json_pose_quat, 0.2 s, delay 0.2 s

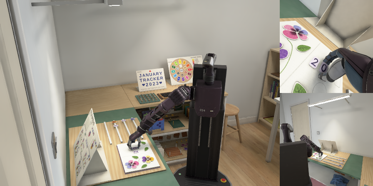R 425 -444 833, 5 1 -100, 47 -88 2, 32, tips 13 17 105, 20 61 106, 5 61 105, -8 34 53, -18 33 47. Base. Camera 1783 -24 1819, -89 -24 -39, -25 97 -3
{"arm": {"position": [0.425, -0.444, 0.833], "rotation": [0.002, 0.969, 0.244, 0.027], "gripper": 0.032, "thumb": [0.013, 0.017, 0.105], "index": [0.020, 0.061, 0.106], "middle": [0.005, 0.061, 0.105], "ring": [-0.008, 0.034, 0.053], "little": [-0.018, 0.033, 0.047]}, "base": [0.000, 0.000, 0.000]}

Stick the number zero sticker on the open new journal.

{"arm": {"gripper": 0.040, "thumb": [0.013, 0.013, 0.105], "index": [0.020, 0.065, 0.106], "middle": [0.005, 0.065, 0.105], "ring": [-0.008, 0.034, 0.055], "little": [-0.018, 0.033, 0.048]}, "base": [0.000, 0.000, -0.001]}
